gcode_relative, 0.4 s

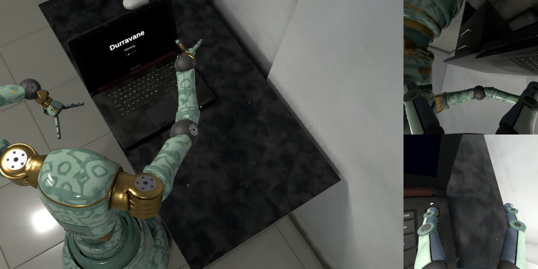R 687 -146 77, 80 7 -59, 48 -67 57, 83, tips 0 -51 96, 0 49 97. L 286 150 90, -21 -79 -57, 98 -18 -11, 83, tips 0 73 79, 0 -72 81. Camera -215 -310 1382, 40 3 -91, 23 -97 7

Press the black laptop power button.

T1 G91 G1 X-28.7 Y8.5 Z65.5
T1 M100 (thumb) 0.0 1.1 -0.1
T2 G91 G1 X-0.9 Y0.1 Z0.3
